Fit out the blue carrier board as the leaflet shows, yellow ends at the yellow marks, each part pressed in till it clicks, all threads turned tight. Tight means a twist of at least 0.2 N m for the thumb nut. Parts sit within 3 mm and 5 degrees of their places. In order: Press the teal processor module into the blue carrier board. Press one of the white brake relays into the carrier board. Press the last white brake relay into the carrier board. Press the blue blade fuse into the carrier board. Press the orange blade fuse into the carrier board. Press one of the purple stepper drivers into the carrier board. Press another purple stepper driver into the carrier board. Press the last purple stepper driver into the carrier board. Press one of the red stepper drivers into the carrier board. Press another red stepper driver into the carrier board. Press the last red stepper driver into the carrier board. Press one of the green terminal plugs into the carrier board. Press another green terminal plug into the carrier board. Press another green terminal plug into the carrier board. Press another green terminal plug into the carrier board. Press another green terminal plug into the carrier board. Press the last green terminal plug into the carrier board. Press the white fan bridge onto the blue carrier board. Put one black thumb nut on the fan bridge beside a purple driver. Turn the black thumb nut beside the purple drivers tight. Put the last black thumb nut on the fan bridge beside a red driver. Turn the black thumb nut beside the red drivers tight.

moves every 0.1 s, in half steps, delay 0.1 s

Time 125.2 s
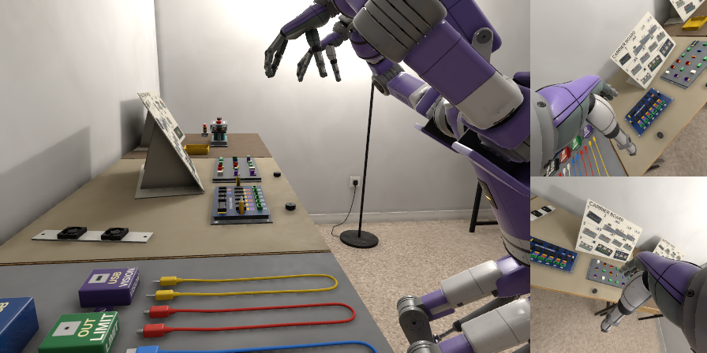C515 R542494534500600500402500520096t515488623i521606624m504606625r487607622e609493569 L518492455500600500598500480096t515512623i521394624m504394625r487393622e546476382

hold
B501499501
B503495503
B505490507
B508485511
B510481514
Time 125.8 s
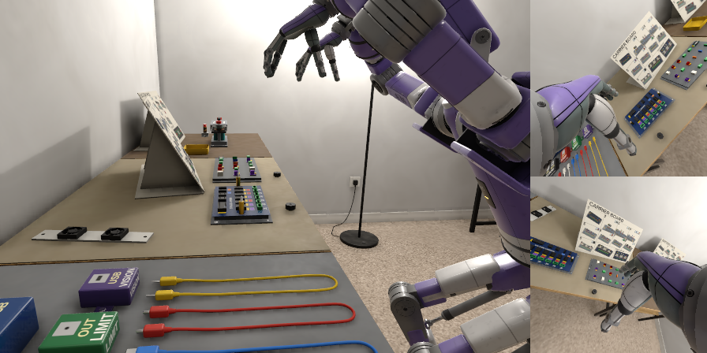C515 R541494535500600500402500519096t515488623i521606624m504606625r487607622e607493570 L517492456500600500598500481096t515512623i521394624m504394625r487393622e546476383

B513477517
B515473520
B517469523
B518467525
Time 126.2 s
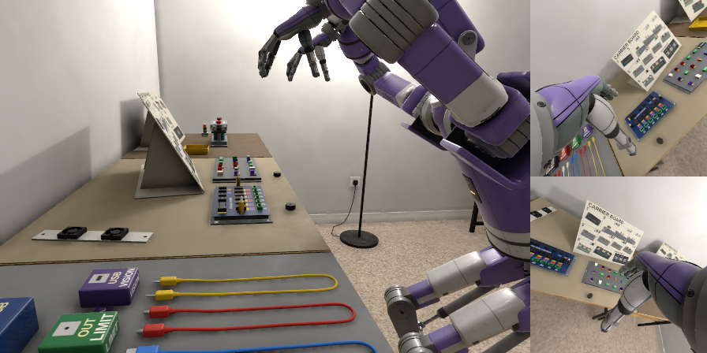C515 R533494540500600500401500514096t515488623i521606624m504606625r487607622e598493579 L514492460500600500599500486096t515512623i521394624m504394625r487393622e546476388

B519466526
B520464527
B521463528
B521463528
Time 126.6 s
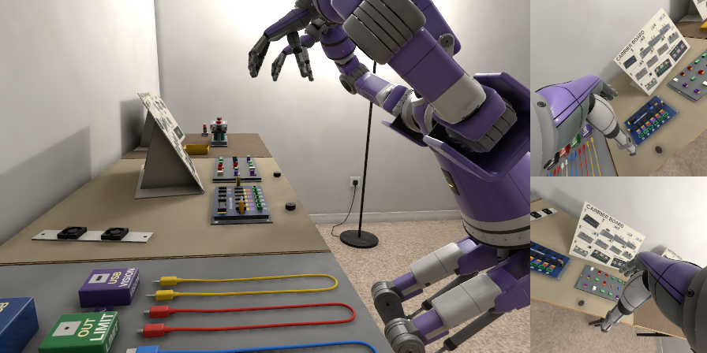C515 R521494547500600500400500506096t515488623i521606624m504606625r487607622e582493591 L508492466500600500600500494096t515512623i521394624m504394625r487393622e545476397

B520463527
B520464527
B519466526
B518467525
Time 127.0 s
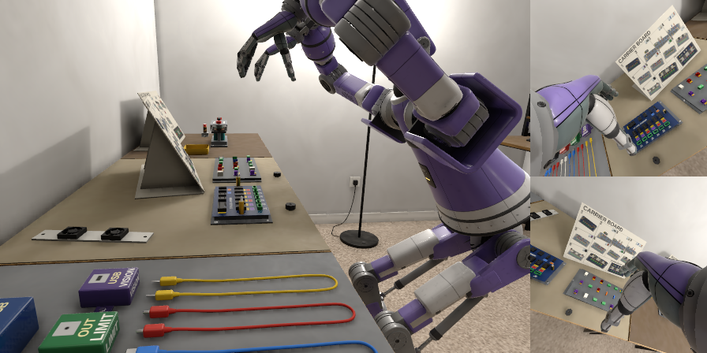C515 R507494555500600500400500498096t515488623i521606624m504606625r487607622e565493603 L500492472500600500600500502096t515512623i521394624m504394625r487393622e544476407

B516470522
B514474519
B512478516
B510483513
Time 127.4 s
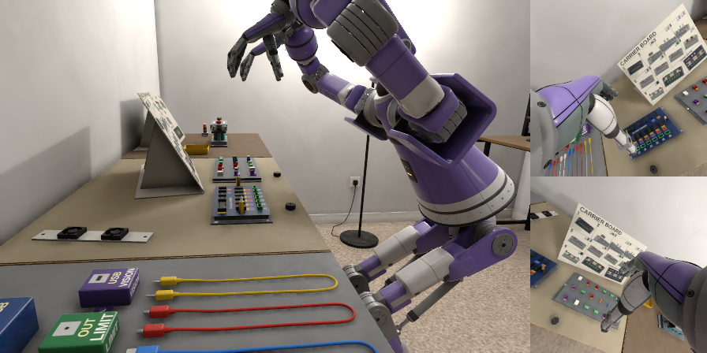C515 R495494559500600500400500491096t515488623i521606624m504606625r487607622e550493611 L494492477500600500600500509096t515512623i521394624m504394625r487393622e542476414

B507487510
B505491507
hold
hold
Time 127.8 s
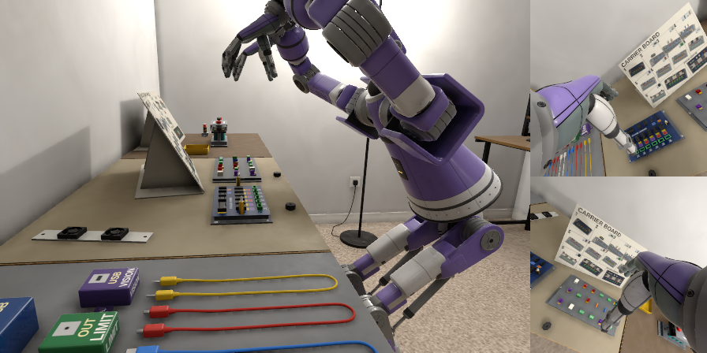C515 R490494561500600500401500488096t515488623i521606624m504606625r487607622e542493615 L491492479500600500599500512096t515512623i521394624m504394625r487393622e541476418

hold
hold
hold
hold
